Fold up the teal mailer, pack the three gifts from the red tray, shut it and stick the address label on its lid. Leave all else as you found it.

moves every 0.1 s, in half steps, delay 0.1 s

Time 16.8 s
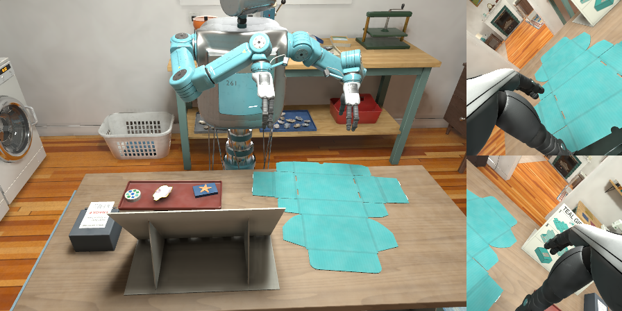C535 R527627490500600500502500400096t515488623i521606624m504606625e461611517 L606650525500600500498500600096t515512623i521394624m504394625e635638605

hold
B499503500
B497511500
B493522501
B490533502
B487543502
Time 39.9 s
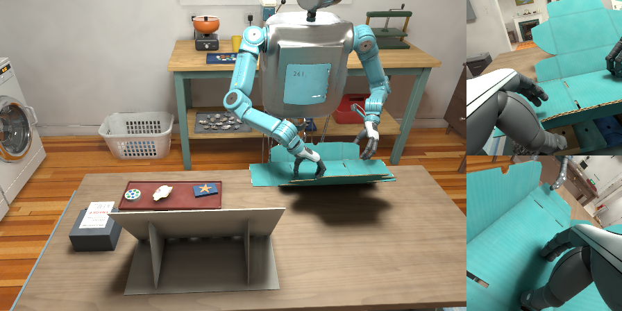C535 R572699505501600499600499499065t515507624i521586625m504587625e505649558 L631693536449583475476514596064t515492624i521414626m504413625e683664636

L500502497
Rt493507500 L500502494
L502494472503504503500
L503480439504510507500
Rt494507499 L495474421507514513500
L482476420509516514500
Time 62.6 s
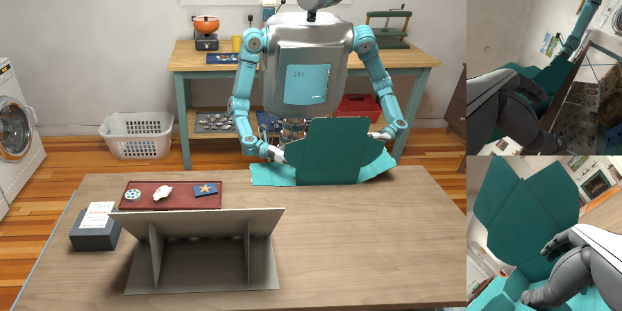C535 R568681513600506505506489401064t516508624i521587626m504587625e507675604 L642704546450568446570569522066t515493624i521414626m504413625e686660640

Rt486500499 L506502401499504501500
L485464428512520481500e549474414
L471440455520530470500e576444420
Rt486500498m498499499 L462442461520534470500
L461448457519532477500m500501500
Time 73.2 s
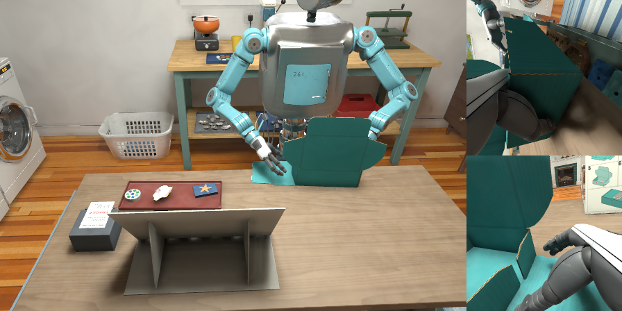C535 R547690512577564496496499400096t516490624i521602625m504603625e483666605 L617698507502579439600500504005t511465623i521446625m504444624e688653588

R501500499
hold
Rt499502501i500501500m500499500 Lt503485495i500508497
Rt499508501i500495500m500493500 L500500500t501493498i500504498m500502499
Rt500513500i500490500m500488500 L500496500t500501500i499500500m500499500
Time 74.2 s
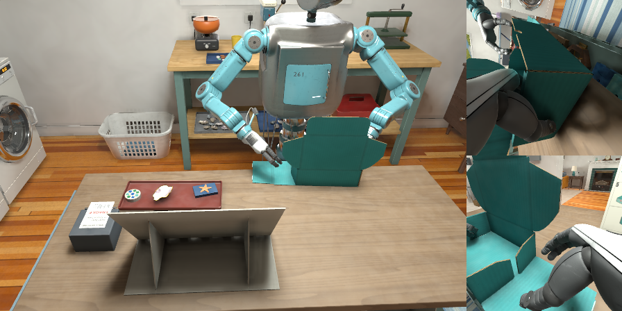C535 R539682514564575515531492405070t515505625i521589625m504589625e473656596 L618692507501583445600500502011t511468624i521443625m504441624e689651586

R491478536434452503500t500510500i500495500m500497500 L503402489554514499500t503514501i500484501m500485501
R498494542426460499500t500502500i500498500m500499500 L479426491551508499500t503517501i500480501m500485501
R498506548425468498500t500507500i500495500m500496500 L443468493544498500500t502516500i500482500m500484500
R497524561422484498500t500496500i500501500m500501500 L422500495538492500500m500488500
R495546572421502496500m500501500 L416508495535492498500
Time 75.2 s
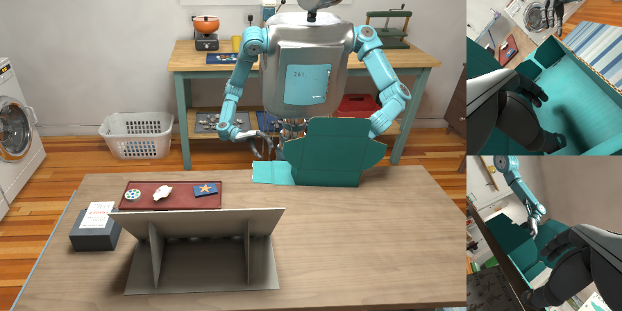C535 R534698541555551434553417481065t515507625i521586626m504587625e501670640 L600691506500600501600500501060t515491624i521416625m504416625e665642560

R499608499e500516448 L500558500
R499582469e501520426 L501540501
R500552431e502518405
R497512425509496508500e491508437
R493462458519490518500e463492504
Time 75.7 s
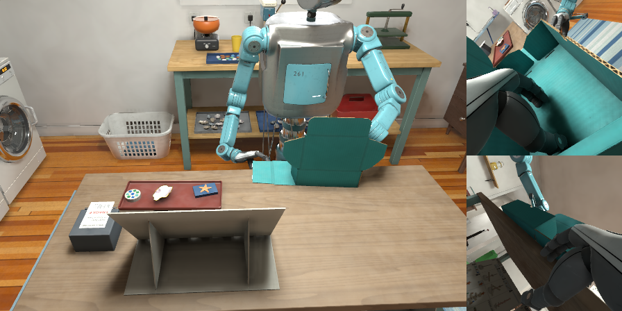C535 R533719533554546429553416486065t515507625i521586626m504587625e505674624 L599699505500600500600500501061t516492624i521417625m504417625e662645562

R497424486528486526500e430474539 Lt499497501i500499501m500498501
R511410488531480532500 L506526503
R528410479528472535500 Li500499501
R543420464523464533500 Lt498497500i500498500m500498501
R547430451523462528500m499501500
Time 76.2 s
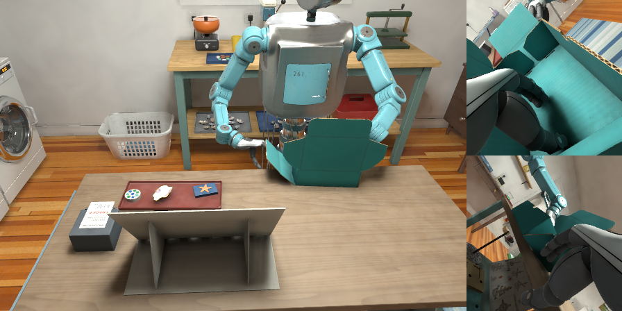C535 R536700529548574454577439481064t515507625i521586626m504586625e485667623 L599699505500600500600500501061t516492625i521417626m504416625e662645561

R541440448522466518500
R530440451521472509500 Lt498496500
R517436459523480502500
R508430463523486497500 Lm499498501
R506430464524488495500 Lt497496500i500498500
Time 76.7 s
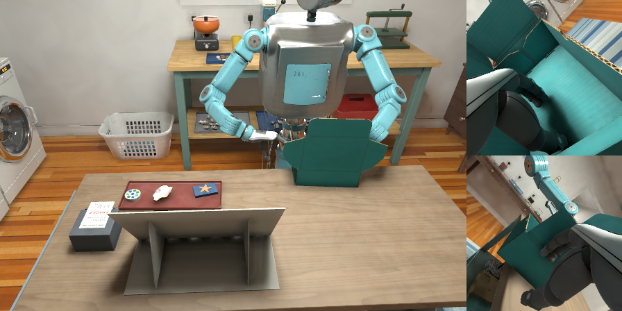C535 R544684518547586482587451492064t515507625i521586626m504586625e477658593 L600699505500600500600500501061t516492624i521416625m504416625e662645562

R506440470520488497500m500502500 Lt497495500
R504466482511494497500 Li501497500
R501490493504498498500
Lm500498501
hold
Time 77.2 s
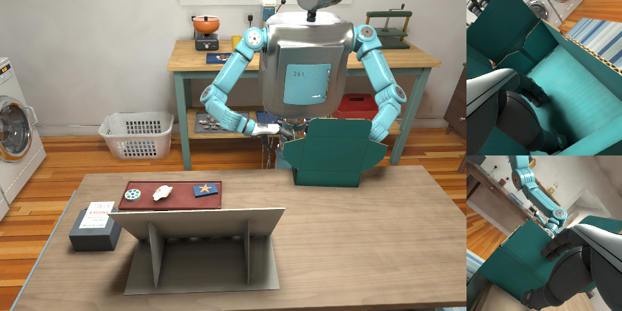C535 R545673514550587495586450492065t515507625i521586626m504587625e479654581 L600699505500600499600500501061t516492624i521415625m504416625e662645562

R511502494t500503500i500497500m501497500 Lt497495500
R541504489500496500500t500504500i500496500m501495500
R566506486500494500500i500496500m500495500 Lt497494500
R568514490t500504500i500496500m500495500 Li500499500
R555524494t500504500i500495500m500495500
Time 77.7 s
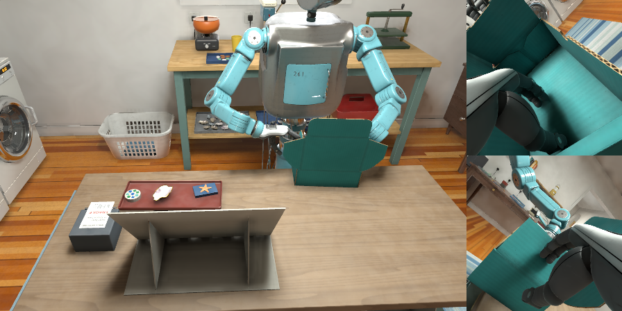C535 R555674512550586497586450495056t516510625i521581625m504582625e484655577 L600699505500600499600500501061t516491624i522415625m504415625e662645562

R544534495i500495500m500495500
R535542495502500504500t500504500i500495500m500495500 Lt496494500
R524544495502500513500t500504500i500495500m500495500 Li499499500
R515544495501500523500t499504500i500495500m500495500
R511542497501500528500t499504500i500495500m500496500 Li499500500
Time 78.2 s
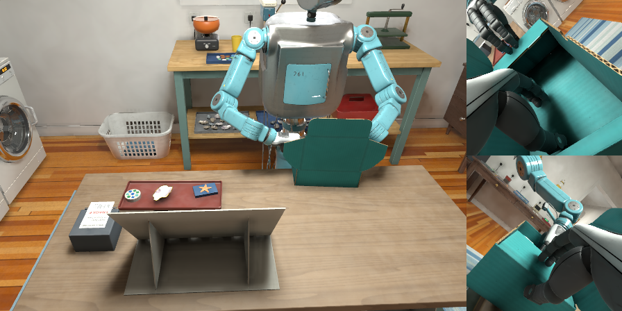C535 R564683512545589497589455494043t516516625i521573625m504574625e491658575 L600699505500600499600500501061t515491624i521415625m504415625e662645562

R508538497501500531500t500505500i501500500m500501501 Lt496493500
R507536496499500535500t501507499i500497499m500499500
R506536494494500538500
R504532496488502536500t501506499i500493499m500496499
R503526494484502529500t500506499 Li500501501m500498502
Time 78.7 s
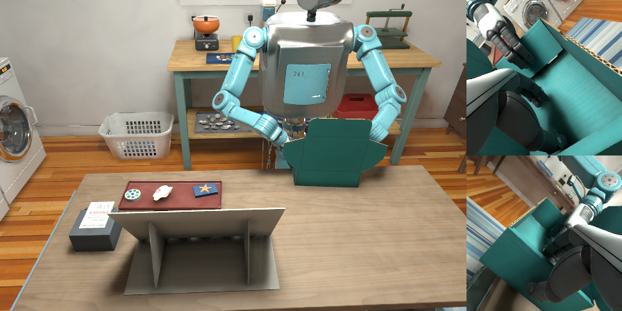C535 R565692511516599494599484495036t516520624i521570625m504572625e493655570 L600699506500600499600500501061t515491624i521415625m504415625e662645562

R500520492479502525500t500507499i500494500
R498516490475504520500t500509499m500498500
R497510492472502512500t500509499i499495499m500497500 L504528501i500501500
R496504493472500504500t500510498i500494498m500497499 Lm500498501
R496502490472498498500t500510498i500492498m500496499
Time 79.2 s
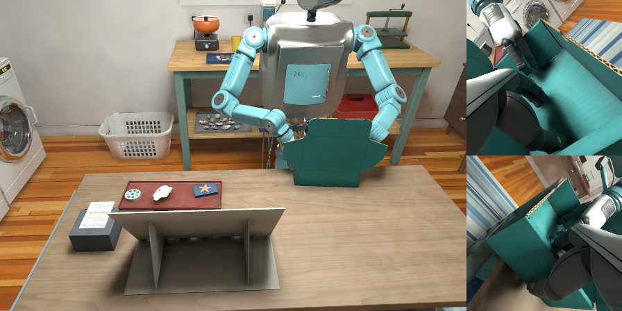C535 R564696510498596473600501494027t516525624i521565625m504568625e492655571 L600699505499600499600501501061t515491624i521415626m504416626e662645562

R494500489472498498500t499511497i500491498 Lt497493500
R494500489473498496500m500497500
R493500487476498496500t498512497i499489497 Lt496493500
R491498489477498498500t498513497i499488497m500497500
R491498489480498498500t498514497i499487497m500497499 Li501502500
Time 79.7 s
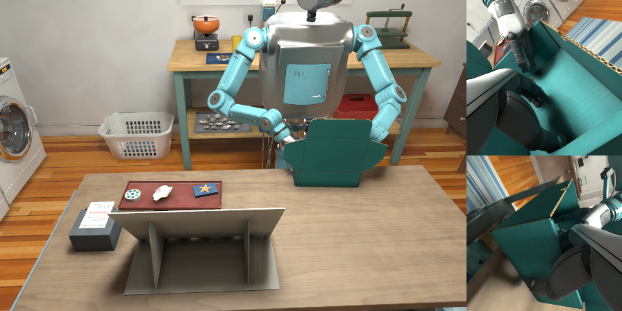C535 R563695508501587451600497496022t517527623i522565625m504564624e487658578 L600699505499600499600501502060t515490625i521415626m503415626e662645562

R493496490483500498500t498515496i499486496m500496499 Li501502499
R494496489484500502500t499516496i499484495m500495498 Lm502499500
R491494489487502505500t499517495i499483494m500494498
R491492489490504504500 Lt496496499i500499500
R491492492t499518494i498481494m500493498 Lm502501501
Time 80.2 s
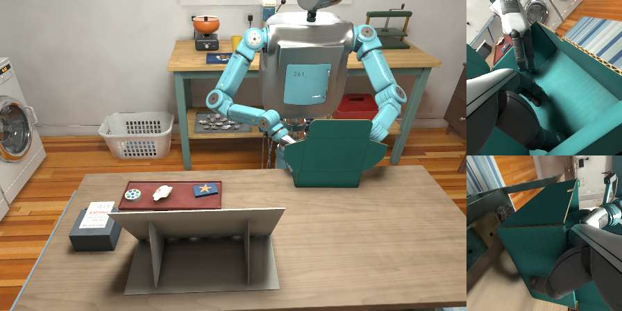C535 R561695507500580440600497497019t517530624i522565625m504563624e485659582 L600699505500600499600500502058t515488625i522417625m504414625e662645561

R491490495497504503500t499519494i498480494m500492498
R491488495499504504500 Lt497498500i499498500m502502501
R493486493t500519493i499482493m501492497
R496488493499502501500t500519493i499483493m501492497 Lt496498500m501502501
Rt500518493i499485494 Lt497498500m501502501
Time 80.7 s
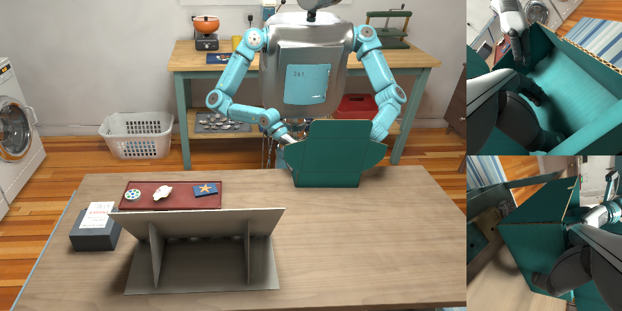C535 R560693506497579439600500494005t516537622i521556624m505557623e485659583 L599699505499600499600501502059t515489624i521416625m505415625e662645562

Rt500519492i499484493m500494498 Li500499501
Rt500521491i500482492m500493497 Lt497499501
R500498494m500492497 Lm500502502
R498514496i498482492 Lm500502501
R497532497 Lt497500500
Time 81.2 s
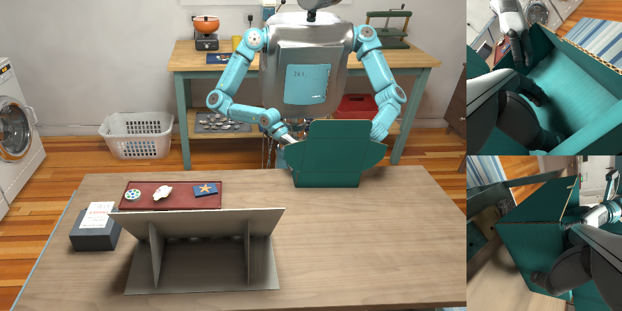C535 R560693506497578438600499494004t518536623i528554624m505556623e485659583 L599699505499600499600501502059t515489625i521416626m505415626e662645562

R497542497t499524490i493485493
R497548494t503525490
R496546496 Lt498500500i501499500
R496540496
R494540497 Lt499500500
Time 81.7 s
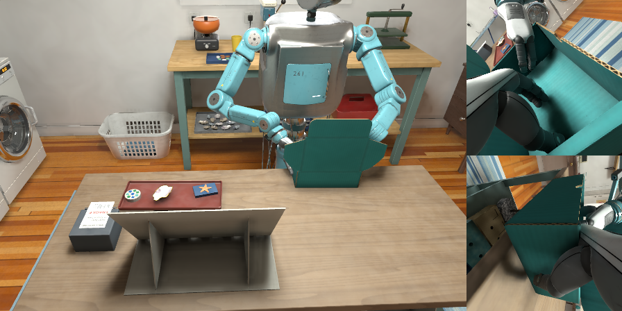C535 R560697506497577437600498494003t511536623i525553624m505555623e486660584 L599699505499600499600501502059t514490624i521416626m504416626e662645562

R494534497 Lt499501500i500499499
R494520497
R494508497 Lt500501500
R494508497 Li500501500m500501500
hold
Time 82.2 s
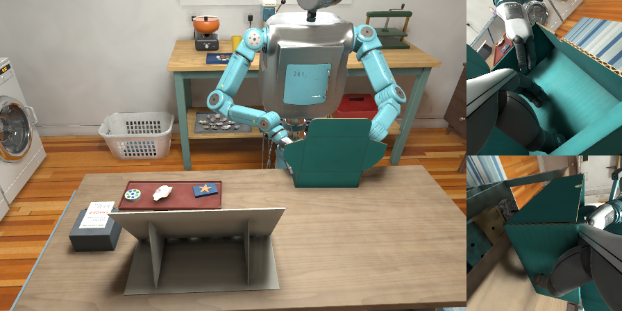C535 R560697506497578438600499494003t512536623i525553624m505555623e486660584 L599699505499600499600501501060t514490624i521415625m505416625e662645561

R497510497
Lt500501501
R497508497 L509524503m500500501
R497502497 L509512503
R497498497 L509502503
R497494497 L509494503t501502500
R496494493501498501500 L504490498
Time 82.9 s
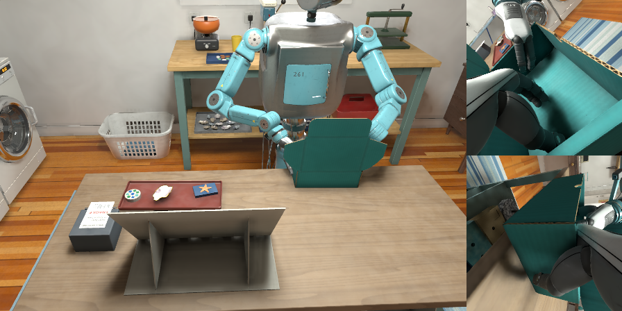C535 R560697506497578438600499494004t512536623i525554624m505556623e486660583 L600699505500600500600500501060t514490625i521416625m504414626e662645561

R495498479501492501500 L498492487500494500500
R495502468501490501500 L494496480500490500500
R495502476500494500500t505524489i495485493 L495500487m500500499
L498500496
L500500500
